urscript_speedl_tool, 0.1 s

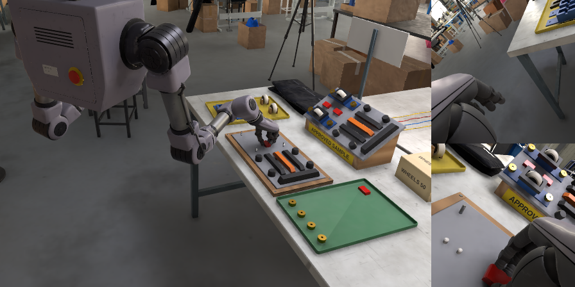R 220 738 1281, 6 100 4, 91 -7 41, 15, tips 15 33 123, 22 64 126, 5 63 125, -12 43 57, -28 40 51. L -407 641 1480, 0 100 0, -46 0 -89, 96, tips 15 12 123, 26 -105 124, 5 -106 125, -16 -106 122, -40 -102 103. Base. Camera 773, 1 50 86, 100 -2 0

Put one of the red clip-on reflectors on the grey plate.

speedl(in_tool([0.000, 0.000, 0.000, 0.00, 0.00, 0.00]), a=5) # right
rq_move(255) # right
set_thumb([0.000, 0.000, 0.000]) # right
set_index([0.000, 0.000, 0.000]) # right
set_middle([0.000, 0.000, 0.000]) # right
set_ring([0.000, 0.000, 0.000]) # right
set_little([0.000, 0.000, 0.000]) # right
speedl(in_tool([0.000, 0.000, 0.000, 0.00, 0.00, 0.00]), a=5) # left
rq_move(0) # left
set_thumb([0.000, 0.000, 0.000]) # left
set_index([0.000, 0.000, 0.000]) # left
set_middle([0.000, 0.000, 0.000]) # left
set_ring([0.000, 0.000, 0.000]) # left
set_little([0.000, 0.000, 0.000]) # left
set_base([0.000, 0.000, 0.00])
